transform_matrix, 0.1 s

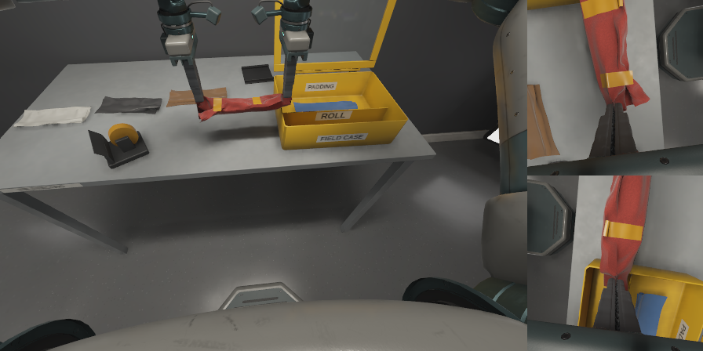R 672 -132 1034, 0 0 -100, 100 0 0, 2. L 676 127 1034, 0 0 -100, -100 0 0, 2. Base. Head -6 54. Camera 129 -7 1385, 58 -6 -82, -10 -100 0
right matrix: -0.005 1.000 -0.001 0.672 1.000 0.005 0.003 -0.132 0.003 -0.001 -1.000 1.034; gripper: 0.002
left matrix: 0.004 -1.000 -0.004 0.676 -1.000 -0.004 -0.003 0.127 0.003 0.004 -1.000 1.034; gripper: 0.002
base: 0.000 0.000 0.000
head: -0.099 0.949

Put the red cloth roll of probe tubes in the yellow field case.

right matrix: -0.004 1.000 -0.001 0.672 1.000 0.004 0.002 -0.132 0.002 -0.001 -1.000 1.034; gripper: 0.000
left matrix: 0.004 -1.000 -0.002 0.676 -1.000 -0.004 -0.002 0.127 0.002 0.002 -1.000 1.035; gripper: 0.000
base: 0.000 -0.004 0.000
